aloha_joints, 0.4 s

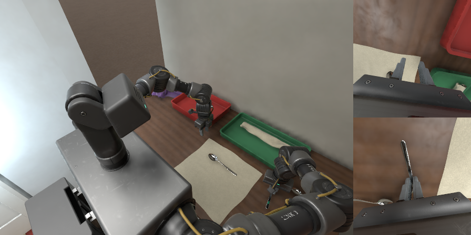R joints 76 27 -104 72 -67 -6 120, 570 -263 839, 0 0 -100, -27 96 0, 7. L joints 88 18 -112 77 -66 2 60, 587 187 909, 3 0 -100, 100 1 3, 34. Torso joints 822. Base. Camera 10 -310 1755, 44 58 -68, 73 -67 -9
[1.536, 0.321, -1.960, 1.345, -1.157, 0.029, 1.050, 0.31, 1.329, 0.469, -1.809, 1.252, -1.177, -0.098, 2.090, 0.06, 0.822, 0.000, 0.000, 0.000]

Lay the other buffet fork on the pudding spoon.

[1.533, 0.321, -1.961, 1.343, -1.155, 0.028, 1.049, 0.31, 1.381, 0.489, -1.808, 1.323, -1.216, -0.083, 2.136, 0.04, 0.824, 0.000, 0.000, 0.000]
